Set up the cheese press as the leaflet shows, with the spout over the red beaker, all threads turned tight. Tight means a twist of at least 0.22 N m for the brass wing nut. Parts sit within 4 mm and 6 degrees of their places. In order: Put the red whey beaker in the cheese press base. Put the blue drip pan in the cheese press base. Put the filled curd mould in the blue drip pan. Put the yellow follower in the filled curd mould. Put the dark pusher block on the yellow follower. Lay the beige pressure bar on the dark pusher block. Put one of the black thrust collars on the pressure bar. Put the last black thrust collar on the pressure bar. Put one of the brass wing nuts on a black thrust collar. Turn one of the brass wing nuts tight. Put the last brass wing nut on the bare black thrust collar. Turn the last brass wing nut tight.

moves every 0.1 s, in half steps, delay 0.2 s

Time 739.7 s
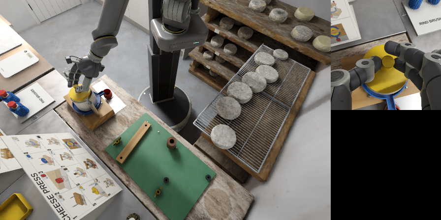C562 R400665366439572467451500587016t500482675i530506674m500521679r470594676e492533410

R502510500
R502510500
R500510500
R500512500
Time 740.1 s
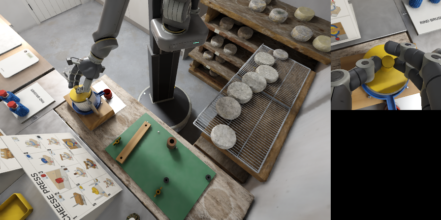C562 R400667366439572466451500587016t500482675i530506674m500521679r470594676e491534409

R500512500
R500510502
R500510502
R502510500
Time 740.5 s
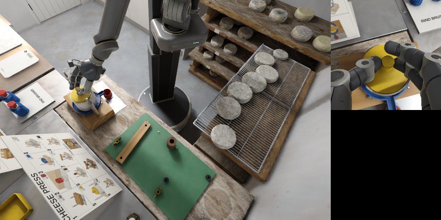C562 R400670366439572466451500587016t500482675i530506674m500521679r470594676e490535407

R500510500
R500510500
R500510500
R502510500
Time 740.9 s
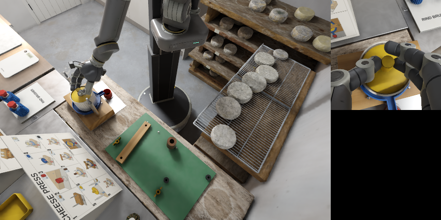C562 R400672366439572467451500587016t500482675i530506674m500521679r470594676e489537405

R502510500
R500512500
R500512500t500508497m500482493
R500508500t500504499m500493498
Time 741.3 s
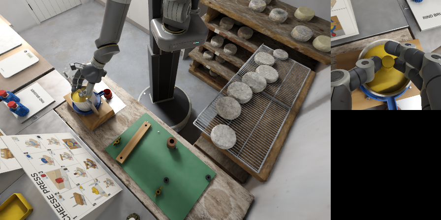C562 R400674366439572467451500587016t500482675i530506674m500521679r470594676e488538404

Rt500499500m500501500
Rt500498500i500502500m500502500
Rt500497500i500504501m500503500
R500500500t500496499i500505500m500503499
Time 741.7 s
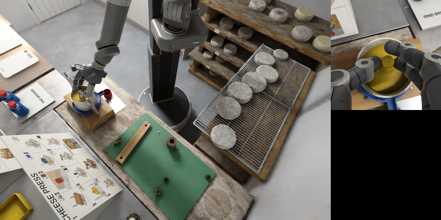C562 R400676366439572467451500587019t500480676i530506674m500523679r470594676e487539403

Rt500490500i500516502m500508500r500513494
Ri500517502m500505499r500520489
Ri500514502
Ri500508502m500500499r500516489
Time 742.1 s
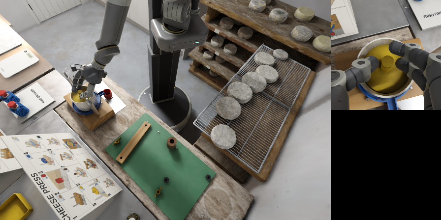C562 R400676366439572466451500587031t500474676i530517676m500528679r470601673e487539403

Rm500499500r500512491
R505486503r500509493
R515468507t500497500i500504500m500502500r500505496
R525458509t500489500i500512500m500511500
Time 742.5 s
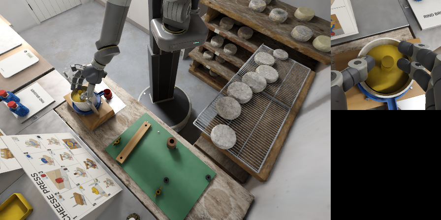C562 R400676366439572467451500587036t500469676i530527678m500529678r470621660e487539403

R532460505500498500500t500484500i500516500m500516500
R553472493500494500500t500487500
R574484481500490500500m500507500
R588494470500488500500
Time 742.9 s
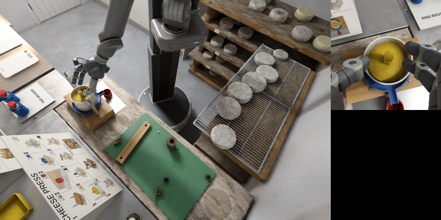C562 R406667367440572466450500587058t500459676i530540678m500540678r470625657e493533409

R592502462500486500500
R593508458500484500500
R590512454500482500500
R590512452500480500500e537502487
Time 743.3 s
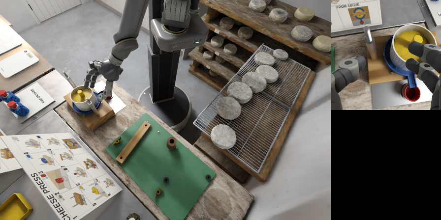C562 R426666360443572460442500581067t500454676i530544678m500544678r470625657e504530412

R588514451500480500500e537504487
R588514451500480500500e533506489
R590514454500480498500e529504490
R591514456500480498500e529504490
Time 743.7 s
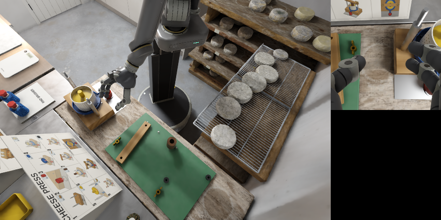C562 R448670348450572451429499571067t500454676i530544678m500544678r470625657e514530409

R591516458498480500500e529508488
R592516460498478500500e529510488
R592516462500478500500
R591516464500480500500
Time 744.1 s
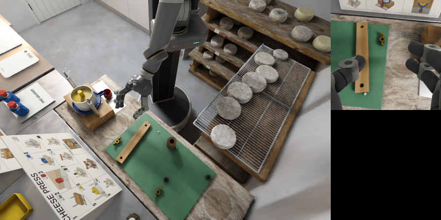C562 R468673339459572444419500559067t500454676i530544678m500544678r470625657e521532406

R593516465500480500500
R595518465500480498500
R595518467498482498500
R593518467498484500500
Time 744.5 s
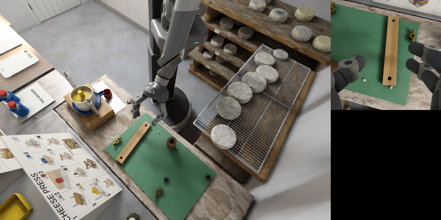C562 R486676332466572439412499548067t500454676i530544678m500544678r470625657e527534404

R593520467500482500500
R587526467500484500500
R578530468500488498500
R553532470500492498500
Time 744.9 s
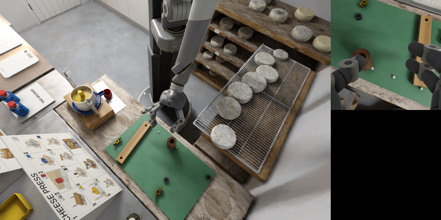C562 R510682323475572435406500535067t500454676i530544678m500544678r470625657e538539399

R527530479
R508520490
hold
hold
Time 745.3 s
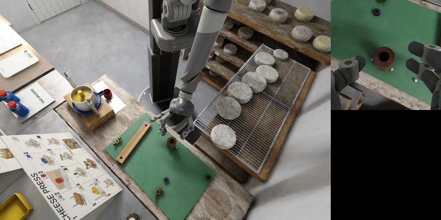C562 R517687318478572434405500532067t500454676i530544678m500544678r470625657e542544395

hold
R498518491
R495536485
R494542480
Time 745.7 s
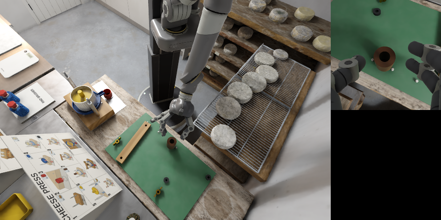C562 R517689318478572434405500532067t500454676i530544678m500544678r470625657e542546393

R494540482t500504500i500496500m500496500e506538464
R495534485t500512500i500488500m500488500e506534471
R496528489t500512500i500488500m500488500
R497518493t500512500i500488500m500488500
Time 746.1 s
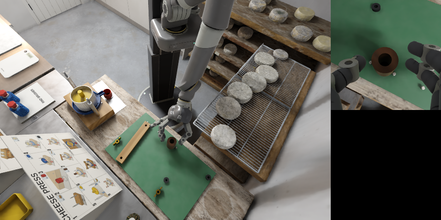C562 R516697314478572434405500532064t500455676i530542678m500542678r470625657e543552387

Rt500502500i500498500m500499500
R500500500t500506498i500496499m500496499r500498502
Rt500510497i500493498m500493498r500494505
Rt500514496i500490497m500489497r500491508
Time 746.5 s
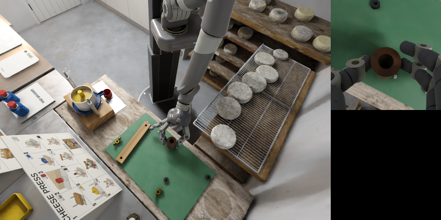C562 R516700313478572434405500532043t500466676i530531678m500532678r470624658e543556383

Rt500511497r500492507
R500496500t500512497i500494499m500486497r500492506
R500480500m500485496r500493505
R498460502i500497500m500484496r500495503
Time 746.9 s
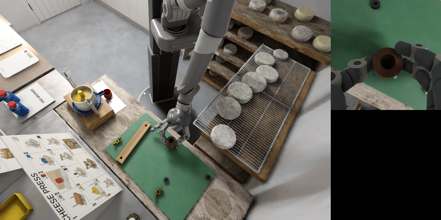C562 R516700313478572434405500532039t500470675i530522675m500533678r470616665e543556383

R486450507t500512497m500482496r500499501
R470450516500502502500
R445452527500508500500
R427456538500512500500
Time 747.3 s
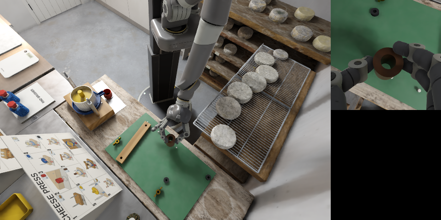C562 R512690315477572434405500532039t500471675i530519675m500533678r470605672e540547390

R415460543500514500500
R413464545500516500500
R413466545500518500500
R411466544500518500500
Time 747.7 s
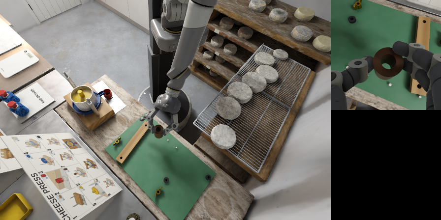C562 R495681324471572437409500542039t500471675i530519675m500533679r470607671e531539397

R413466545500518500500
R411466544500520500500
R413468545500520500500t500510497r500501499
R413468545502520502500
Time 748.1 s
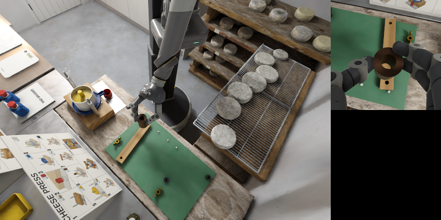C562 R478675332464572440415501552039t500471675i530519675m500533679r470607671e524534403

R411468544502520502500e481484531
R411470544500520500500e480486528
R412470547500520500500
R410470546500520500500
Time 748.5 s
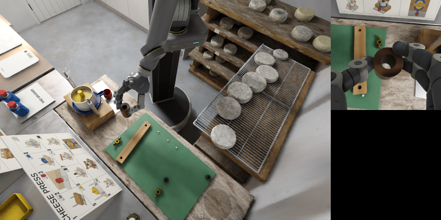C562 R455667344454572448425500566039t500471675i530519675m500533679r470603673e516528412

R410470546500520500500
R410470546500518502500
R411472544502518502500
R407474542500518500500
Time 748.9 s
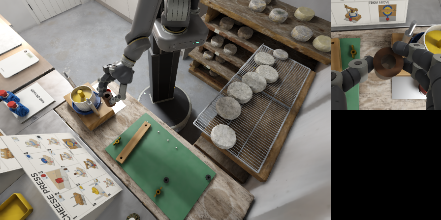C562 R436660354447572454435501576039t500471675i530519675m500533679r470603674e510526418

R406478537500518500500
R403482535500516502500
R407492525500514502500
R414500519500512500500
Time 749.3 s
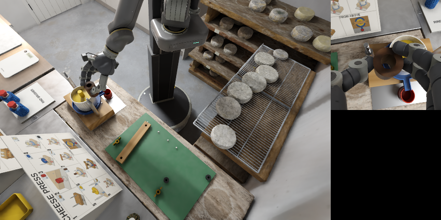C562 R417656362442572461444500583039t500471675i530519675m500533679r470603674e506525421

R436510511500508500500
R462518506
R485514503
hold
